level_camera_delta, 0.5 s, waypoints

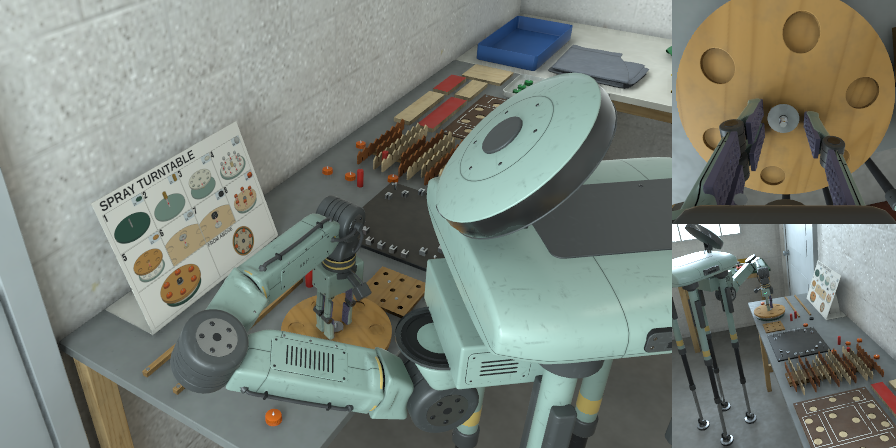R -7 929 1027, -4 100 2, 80 1 60, 40. Base. Camera 992, 0 56 83, 100 1 0

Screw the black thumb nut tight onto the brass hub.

R486473539500500499500
